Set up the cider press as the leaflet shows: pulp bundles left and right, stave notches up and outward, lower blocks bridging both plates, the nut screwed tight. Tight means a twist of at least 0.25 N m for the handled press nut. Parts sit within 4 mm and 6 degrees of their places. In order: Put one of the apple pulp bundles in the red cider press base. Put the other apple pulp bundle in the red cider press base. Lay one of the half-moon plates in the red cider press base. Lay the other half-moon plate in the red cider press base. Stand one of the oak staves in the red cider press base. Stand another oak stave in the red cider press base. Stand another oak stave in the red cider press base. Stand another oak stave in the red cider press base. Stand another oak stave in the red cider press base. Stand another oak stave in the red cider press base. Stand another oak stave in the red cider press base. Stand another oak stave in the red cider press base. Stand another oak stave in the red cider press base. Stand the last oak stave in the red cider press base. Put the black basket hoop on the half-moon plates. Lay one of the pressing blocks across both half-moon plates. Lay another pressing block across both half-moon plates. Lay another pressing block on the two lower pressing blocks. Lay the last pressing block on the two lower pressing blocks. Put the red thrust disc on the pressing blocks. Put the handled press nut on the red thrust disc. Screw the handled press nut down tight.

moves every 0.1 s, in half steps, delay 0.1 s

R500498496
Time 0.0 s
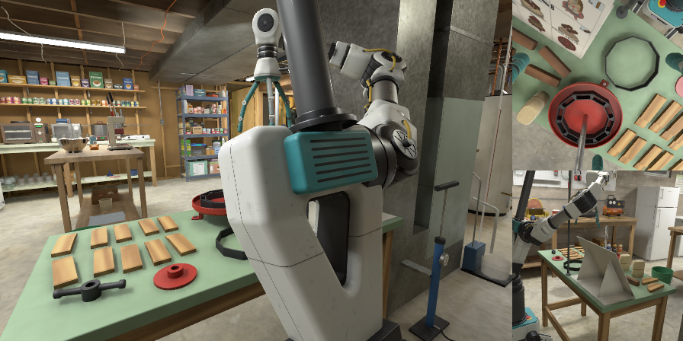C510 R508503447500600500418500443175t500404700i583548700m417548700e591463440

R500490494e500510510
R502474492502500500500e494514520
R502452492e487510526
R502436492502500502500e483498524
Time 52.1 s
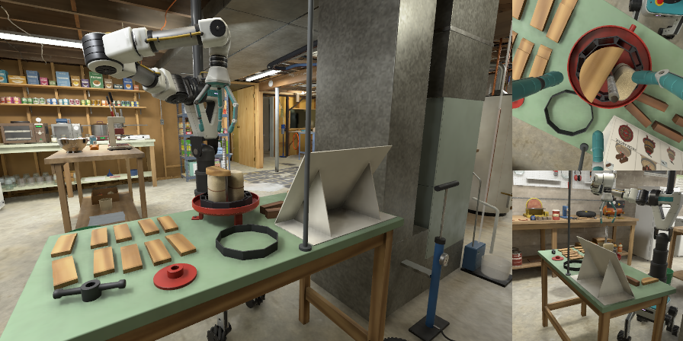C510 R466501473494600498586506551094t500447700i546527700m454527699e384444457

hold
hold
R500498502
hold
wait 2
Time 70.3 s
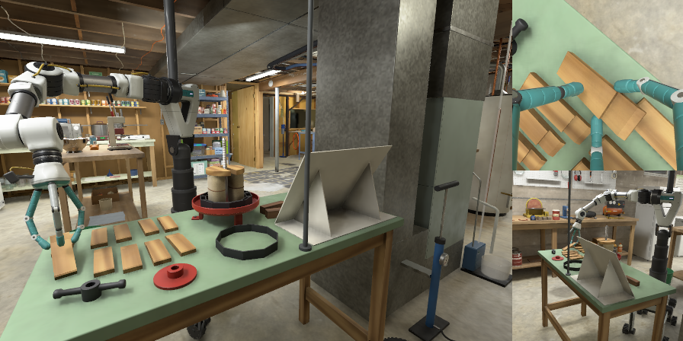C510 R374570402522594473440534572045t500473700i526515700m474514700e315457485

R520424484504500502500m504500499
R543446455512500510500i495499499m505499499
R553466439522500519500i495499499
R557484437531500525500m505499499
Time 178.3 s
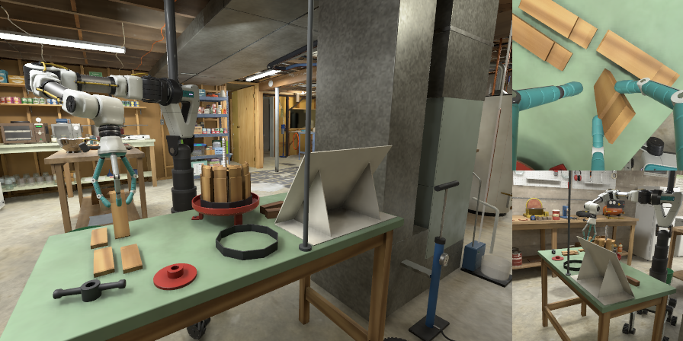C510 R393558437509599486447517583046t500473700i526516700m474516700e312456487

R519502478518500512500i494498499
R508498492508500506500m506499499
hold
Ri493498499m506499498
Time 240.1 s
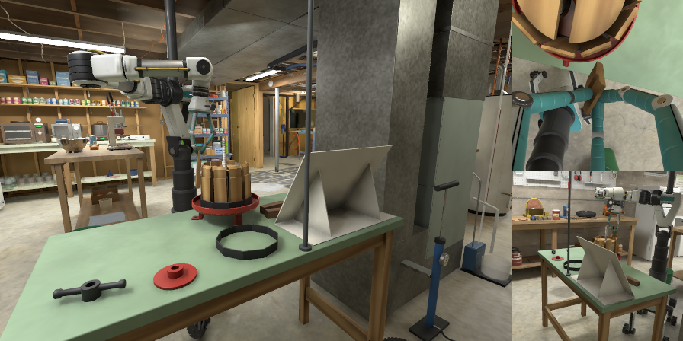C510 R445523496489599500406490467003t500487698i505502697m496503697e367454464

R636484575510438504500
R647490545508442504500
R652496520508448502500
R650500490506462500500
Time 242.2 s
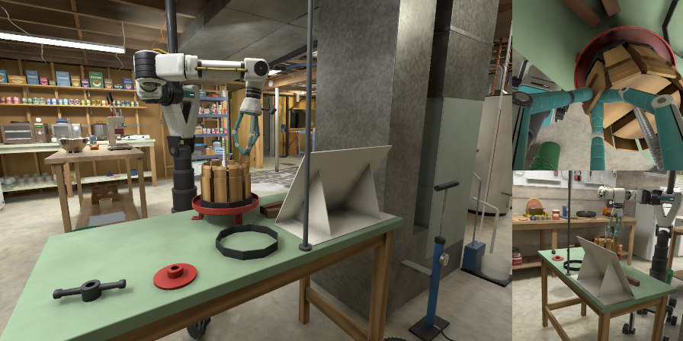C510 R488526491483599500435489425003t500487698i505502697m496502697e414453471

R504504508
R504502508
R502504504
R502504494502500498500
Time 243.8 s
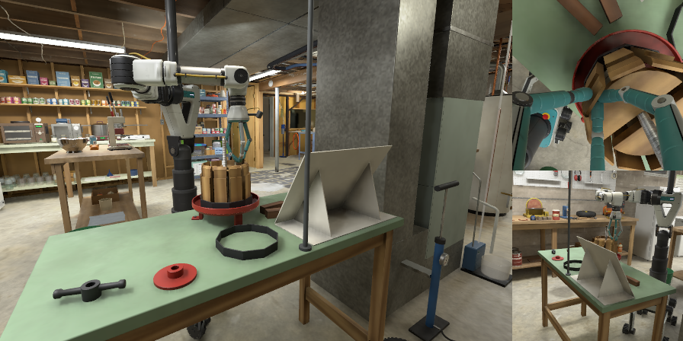C510 R483533491500600501434501425003t500487699i505502697m496502697e397457466

hold
Rt500524490i491483494m508483493
R500498502
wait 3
R498502502
R498506502t500518493i492490495m508490495
R498508502t500506498i498496499m502496499
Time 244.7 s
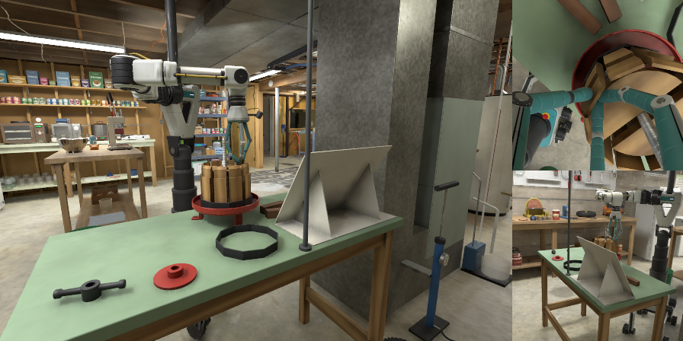C510 R483533490500600501434501425003t500487698i505502698m495502697e397457466

Rt500499500i501500500m499500500
Rt500499500i501500500m499500500
Rt500499500i502501500m498501500
Rt500499500i502501500m498501500
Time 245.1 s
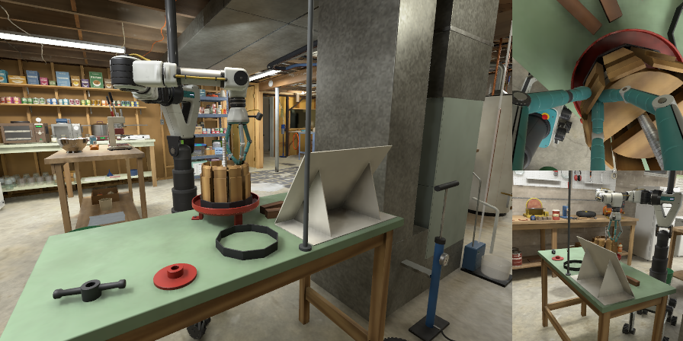C510 R483534490500600501434501425007t500484699i506504698m494504698e397457466

Rt500498500i503501500m497501500
hold
Ri504502500m496502500
Ri505503501m495503501
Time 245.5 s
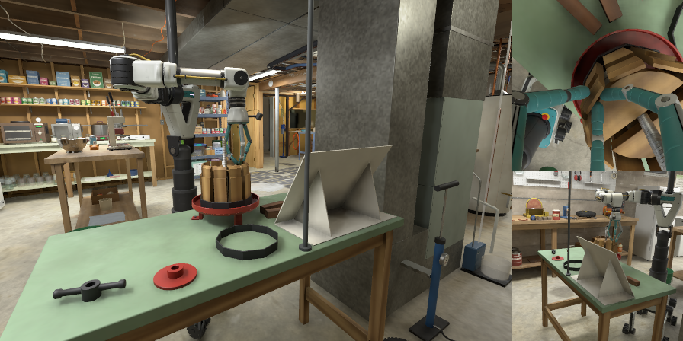C510 R483534490500600501434501425013t500482699i509505698m491505698e397457466

Rt500501500i505503501m495503501
hold
R500496504m498501501
R502486506
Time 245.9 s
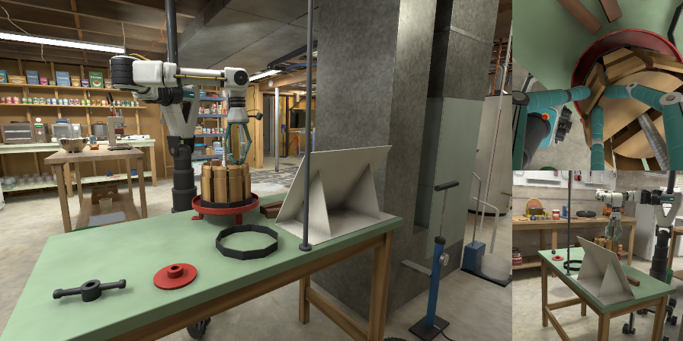C510 R483534490500600501434501425020t500483699i514508699m486508699e397457466

R506474510t500496501i504503501m496502501
R512450518t500493501i507504501m494504500
R517434524i506504500
R519428524
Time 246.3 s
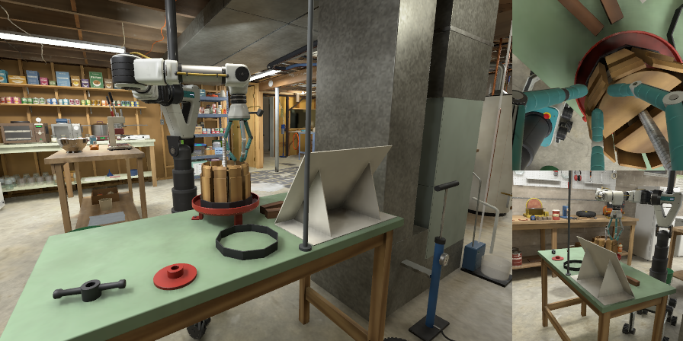C510 R484530492500600501434501425031t500478700i519511700m481511700e398456466

R516436520t500499500
R508458514
hold
hold
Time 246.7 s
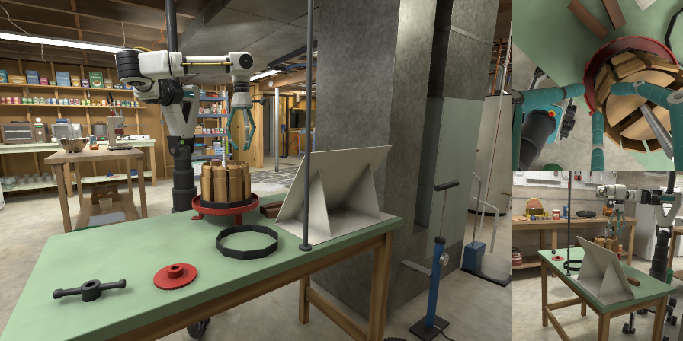C510 R487520494500600501434501425036t500476700i521512699m479512700e402452467

hold
hold
B503498501
B512491504
B525482509
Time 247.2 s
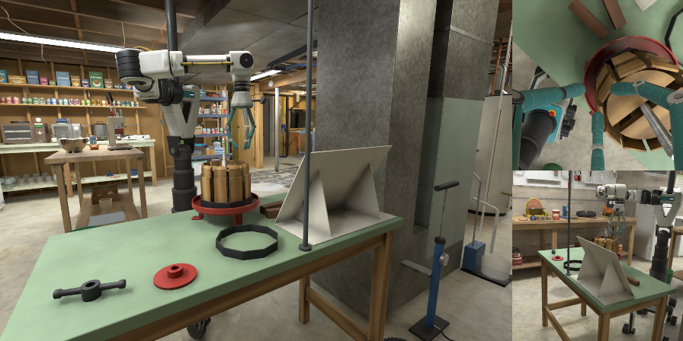C510 R487520494500600501434501425036t500476700i521512699m479512700e402452467

B537473513
Re500494500 B545467516
B547466516
B543469515
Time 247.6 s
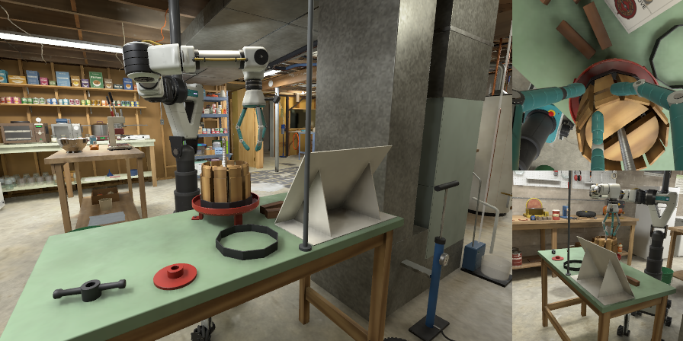C510 R500520481500600501437501422036t500476700i521512699m479512700e413452452

B535476513
B524484509
hold
hold
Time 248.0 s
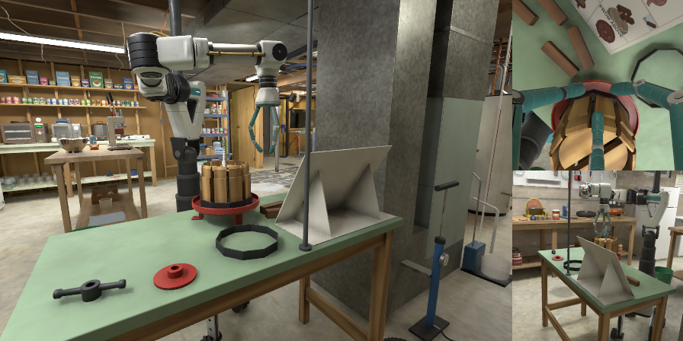C510 R510521468500600502440501420036t500476700i521512699m479512700e427451436

hold
hold
hold
hold
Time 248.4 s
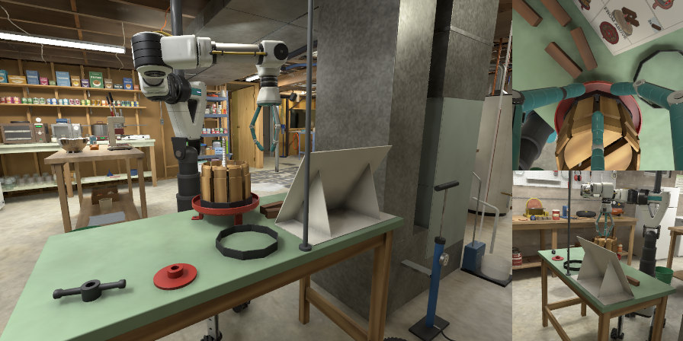C510 R511520471500600501440500420036t500476700i521512699m479512700e429451437

hold
hold
hold
hold
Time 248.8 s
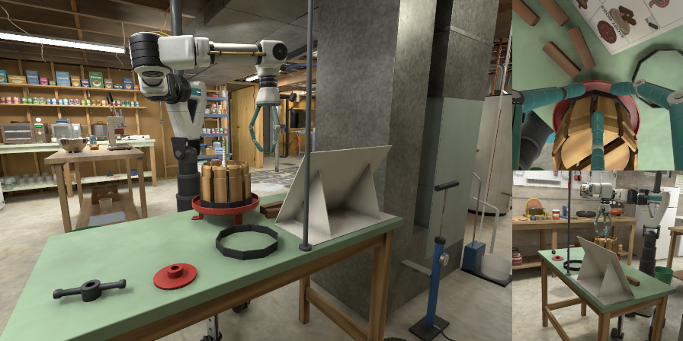C510 R510520470500600501440501420036t500476700i521512699m479512700e428451436

R498500502
R492510490500498500500
R487524472500496500500t500497500i502501500m498501500
R475548443500492500500t500492500i507504500m493504500
R468570419498488500500t500487500i511506500m489506500
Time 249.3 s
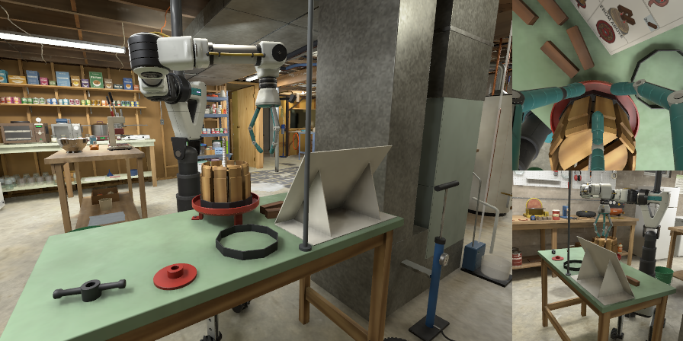C510 R509522468500600501441501420037t500475700i521513699m479512700e426452436

R460588401498484500500t500484500i514508500m486508500
R457598391498482500500t500484500i515508500m485509500
R455604389498482500500t500483500i515509500m485509500
R455608389498482500500t500483500i515509500m485509500
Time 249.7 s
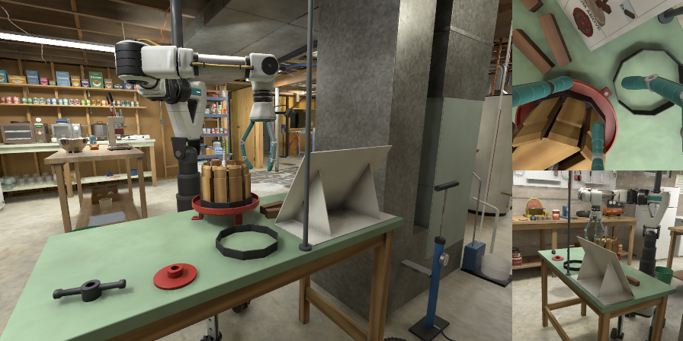C510 R504535453500600501447501415073t500456700i537521699m463521700e417458433

R456612395498484498500t500483500i515509500m485509500
R458614399498484498500t500484500i515509500m485509500e466536497
R462616411498488498500t500484500i515509500m485508500e478536499
R468612425498490500500t500484500i515508500m485508500e490534502
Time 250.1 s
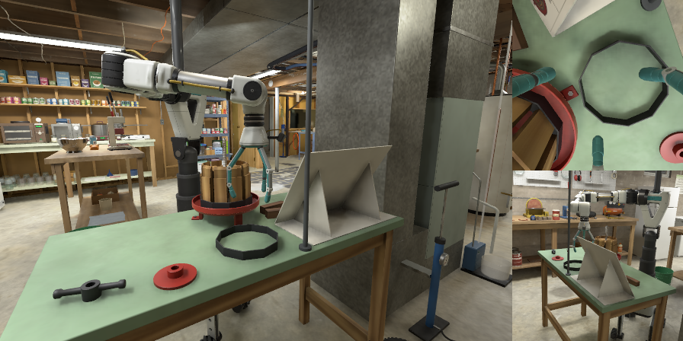C510 R497554435500600501456500410118t500434700i557533700m444533700e409464432

R477594449t500483500i515508500m485508500
R485568468t500483499i515508499m485509499
R492536486t500487499i512507499m488507499
Ri507504500
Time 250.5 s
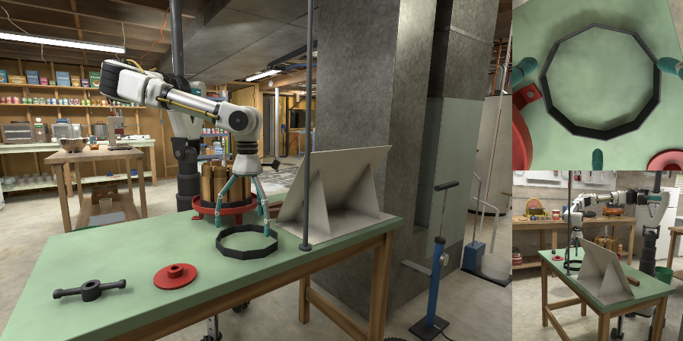C510 R493571424499600500460500408165t500411700i577544700m423544700e409469432

R498502502
hold
hold
hold
Rt500498499i501501499m499501499
